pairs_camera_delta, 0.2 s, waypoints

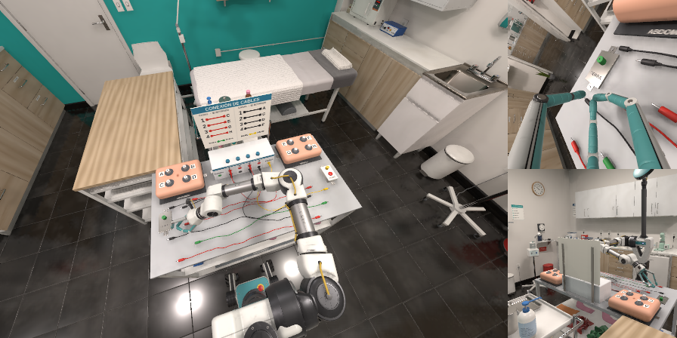R -400 302 883, -76 46 46, 61 24 75, 10, tips 0 -22 199, 6 4 200, -4 4 199. Base. Camera 969, 0 -55 -84

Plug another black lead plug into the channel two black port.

position x=+1 y=+2 z=-1 rotation rx=-0.3 ry=+0.1 rz=-0.4 grip=-2 thumb thumb_x=+0 thumb_y=+2 thumb_z=+0 index index_x=+2 index_y=+2 index_z=-1 middle middle_x=-3 middle_y=+2 middle_z=+0 | base forward=+0 left=+0 turn_left=+0.0
